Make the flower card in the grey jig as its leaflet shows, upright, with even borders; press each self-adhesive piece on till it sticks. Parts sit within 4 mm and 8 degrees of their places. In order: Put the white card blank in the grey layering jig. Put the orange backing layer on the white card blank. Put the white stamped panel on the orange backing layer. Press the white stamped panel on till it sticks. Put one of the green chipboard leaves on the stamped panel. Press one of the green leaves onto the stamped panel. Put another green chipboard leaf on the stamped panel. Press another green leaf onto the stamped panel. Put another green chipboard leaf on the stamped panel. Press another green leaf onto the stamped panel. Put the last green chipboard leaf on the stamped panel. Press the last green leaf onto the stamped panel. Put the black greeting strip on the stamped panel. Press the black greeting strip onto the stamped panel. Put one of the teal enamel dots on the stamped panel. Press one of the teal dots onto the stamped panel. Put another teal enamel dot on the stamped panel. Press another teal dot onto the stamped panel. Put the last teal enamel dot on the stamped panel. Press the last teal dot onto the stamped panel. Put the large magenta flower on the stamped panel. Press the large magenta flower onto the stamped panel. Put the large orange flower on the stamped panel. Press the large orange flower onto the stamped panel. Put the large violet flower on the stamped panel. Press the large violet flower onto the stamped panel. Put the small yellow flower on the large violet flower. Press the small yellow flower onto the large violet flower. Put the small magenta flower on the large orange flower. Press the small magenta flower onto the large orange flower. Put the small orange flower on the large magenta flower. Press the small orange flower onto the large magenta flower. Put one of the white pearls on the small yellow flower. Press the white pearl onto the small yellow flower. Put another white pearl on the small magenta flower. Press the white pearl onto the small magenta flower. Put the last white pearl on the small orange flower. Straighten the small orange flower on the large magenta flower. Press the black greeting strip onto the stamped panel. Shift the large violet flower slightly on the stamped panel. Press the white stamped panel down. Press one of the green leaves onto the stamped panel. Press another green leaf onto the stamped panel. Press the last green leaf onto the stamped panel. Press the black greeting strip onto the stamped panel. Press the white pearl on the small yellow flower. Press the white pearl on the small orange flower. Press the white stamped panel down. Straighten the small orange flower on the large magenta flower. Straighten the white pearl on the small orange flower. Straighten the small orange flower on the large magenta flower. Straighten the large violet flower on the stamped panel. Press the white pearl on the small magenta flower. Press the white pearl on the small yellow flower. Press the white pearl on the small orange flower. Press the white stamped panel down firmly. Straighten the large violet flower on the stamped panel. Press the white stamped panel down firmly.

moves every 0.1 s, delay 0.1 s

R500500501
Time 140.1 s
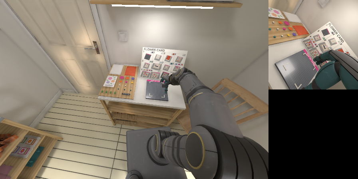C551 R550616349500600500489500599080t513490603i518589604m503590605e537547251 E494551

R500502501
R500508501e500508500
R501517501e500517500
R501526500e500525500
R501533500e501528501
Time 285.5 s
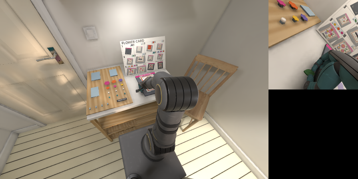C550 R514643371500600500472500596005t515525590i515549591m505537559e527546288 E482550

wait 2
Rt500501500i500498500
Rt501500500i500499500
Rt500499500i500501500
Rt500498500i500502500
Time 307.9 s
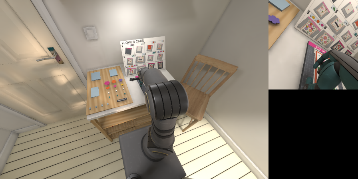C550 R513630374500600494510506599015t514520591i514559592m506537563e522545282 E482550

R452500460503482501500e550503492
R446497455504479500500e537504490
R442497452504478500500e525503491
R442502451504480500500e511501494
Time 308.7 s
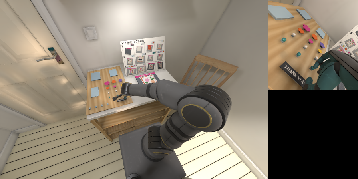C550 R480633347500600500472500596015t514520591i514559591m506537563e540545277 E482550

hold
R499500500499499500500
hold
hold
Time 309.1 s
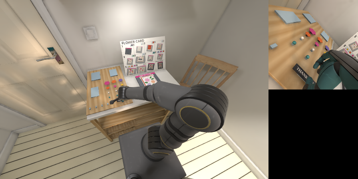C550 R477634344500600500469500595015t514520591i514559591m506537563e539545277 E482550

hold
R501507501
R501514501
R501516500
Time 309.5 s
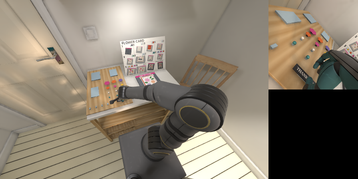C550 R477634344500600500469500595015t514520591i514559591m506537563e538545277 E482550

R500514500
R500509500
hold
hold
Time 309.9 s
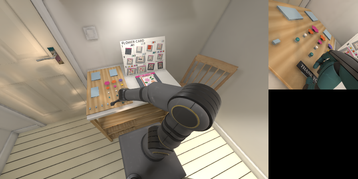C550 R477638344500600500469500595015t514520591i514559591m506537563e534544278 E482550

Rt500502499i500498500
Rt501505499i501495500
hold
Ri501495500
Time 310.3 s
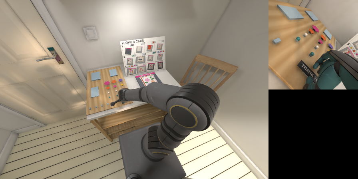C550 R477639344500600500469500595012t514522590i514557591m506537563e533544278 E482550

Rt500499500i500495500
Rt499497500i500495500
Ri500495500
Rt500498500i501495500
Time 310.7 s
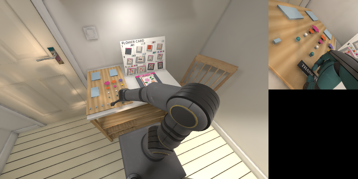C550 R477639344500600500469500595008t514523590i515551591m506537563e534544278 E482550

Rt500499500i500495500
Rt500501500i500499500
Rt501504499i501498498m500500498
Ri501498498m500500497
Rt501504499i501496498
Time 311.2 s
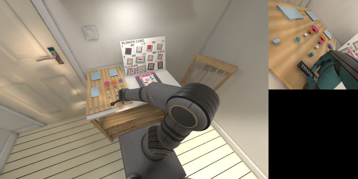C550 R477639344500600500469500595007t514523590i515548592m506537562e534544278 E482550

Rt500503499m500500497
Rm500500497
hold
Rm500500497
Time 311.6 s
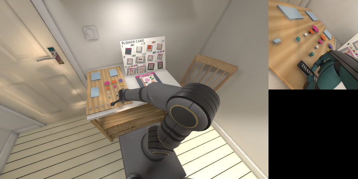C550 R477639344500600500469500595005t515525591i516549592m506537558e534544278 E482550

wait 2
R500497501m500501498
R500493501
R501489501
R505487503
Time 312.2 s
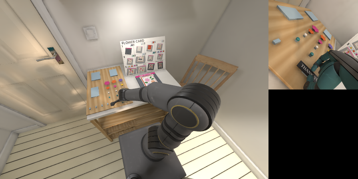C550 R477638344500600500469500595006t515525591i516549592m506537554e534544278 E482550

R521484511
R540483521e539508497
R556486529e544511497
R564492532e543513497
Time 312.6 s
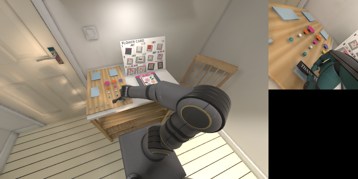C550 R482633347500600500469500595006t515525591i516549592m506538554e542545277 E482550

R568497534e540514499
R569499535e539516501
R569500535e539519503
R569501535
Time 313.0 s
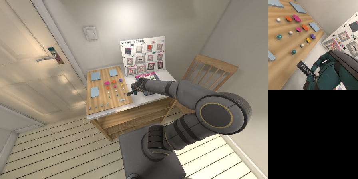C550 R503631357499600500469500595006t515525591i516549592m506538554e555550277 E482550

R570501534500499499500
R570502534
R569508534e537531510
R564514532e533531512
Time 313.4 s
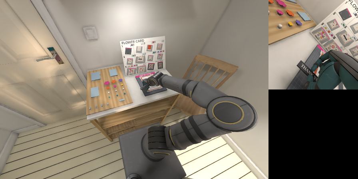C550 R526632366499600500468500595006t515525591i516549592m506538554e570558276 E482550

R546515522
R526510512
hold
R503501502
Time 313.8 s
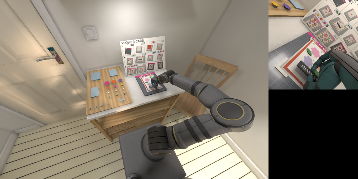C550 R542636373500600500468500595006t515525591i516549592m506538554e578566279 E482550

hold
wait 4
R499500500
hold
hold
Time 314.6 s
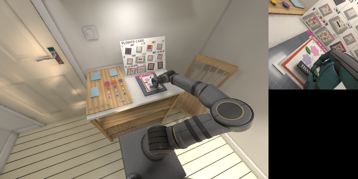C550 R543636374500600500468500595006t515525591i516549592m506538554e578567279 E482550

hold
R499505501500501500500
R499510500500502500500
R499511500500502500500
R499510500i500496498
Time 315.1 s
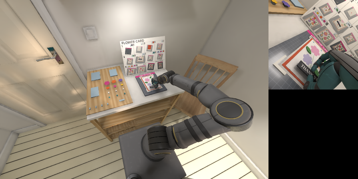C550 R543637374500600500469500595006t515525591i516549592m506538554e578566279 E482550

R499506500500501500500t500501500i500499500
Rt500499500i500501500
Rt500498500
Rt500497500i500503500
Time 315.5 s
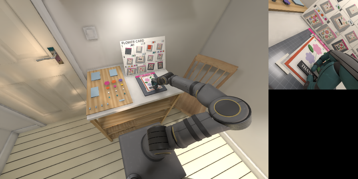C550 R543640374500600500470500595006t515525591i515549592m506538554e577565280 E482550

Rt499494501i499508500m500499503
Rt500497500m500500505
R500500501t500500499i499505499
Rt500502499m500500505
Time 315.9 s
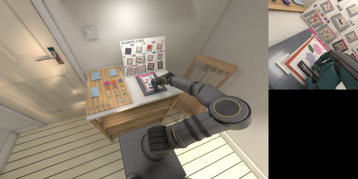C550 R543640373500600500470500596014t514520591i515555592m506537556e577565280 E482550

hold
Rm500499503
hold
hold
R501497497498500500500
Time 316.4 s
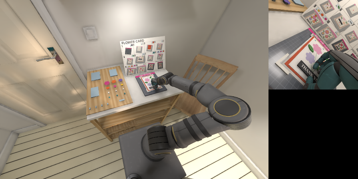C550 R543640374500600500470500596012t514522590i514557591m506536562e577565280 E482550

R502494494496500499500
R503495490494500498500
R504499489493500498500
R503504491494500498500
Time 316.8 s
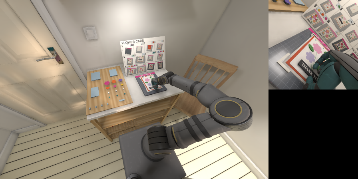C550 R543639372501600497470503595012t514522590i514557591m506536562e577565279 E482550

R502507495
hold
R500505499
hold
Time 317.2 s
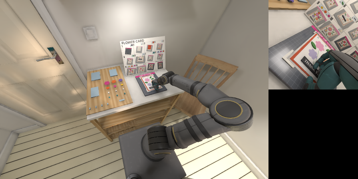C550 R544639370502600492470508595012t514522590i514557590m506536562e577565279 E482550

Ri500501502
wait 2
R494489498t500501500i500501501
R485476497499499500500t500503499i500498500m500500499
R466472494500494500500t500504499i500497499m500500497
R448477490501489501500e494494502
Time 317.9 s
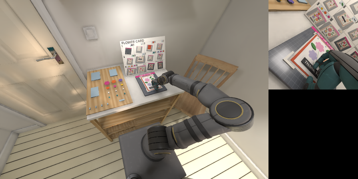C550 R542637369502600492470508595012t514522590i514557591m506536562e576564278 E482550

R435487486502483501500t500499501i500500501m499500501e495496508
R429493485503480502500e495498514
R427497484503479502500e493498519
R426499484503478502500m500500501
